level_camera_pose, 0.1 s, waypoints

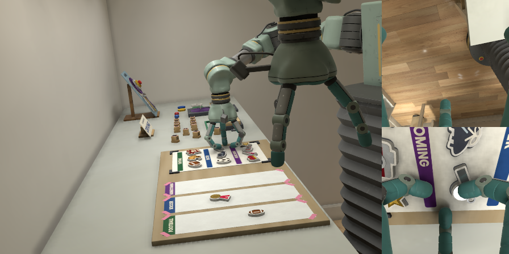R 67 413 1480, 0 100 0, -87 0 50, 35, tips 0 -25 132, 22 12 131, -22 13 132. L 150 194 679, 0 100 0, -33 0 95, 142, tips 0 82 147, 71 -41 147, -71 -41 147. Base. Camera 1251, -3 22 98, 99 11 0
R517603620500600500413500550035t500500500i500500500m500500500 L538549420500600500467500595142t500500500i500500500m500500500 B500500500

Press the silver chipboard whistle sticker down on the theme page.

R517601620500600500413500550063t500489508i520512516m485509513 L538548420500600500467500595142
